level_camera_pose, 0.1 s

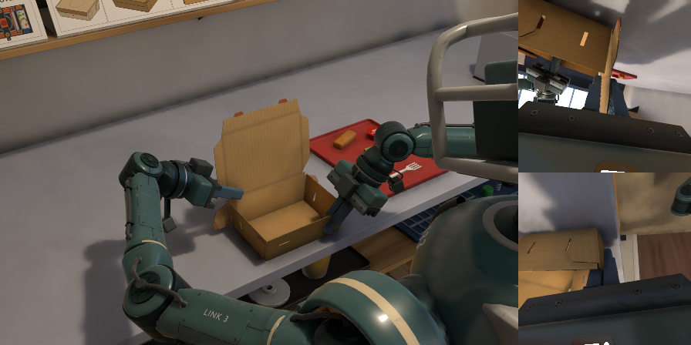R 135 757 970, -54 83 -14, 53 21 -82, 1. L -47 705 1011, 75 49 45, -55 8 83, 12. Base. Camera 789, 0 55 84, 100 0 0
R534689493446583486553521418001 L488676503575549545445508583012 B500500500

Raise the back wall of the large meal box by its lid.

R534690493448584483554517418000 L489677502572552545446502584011
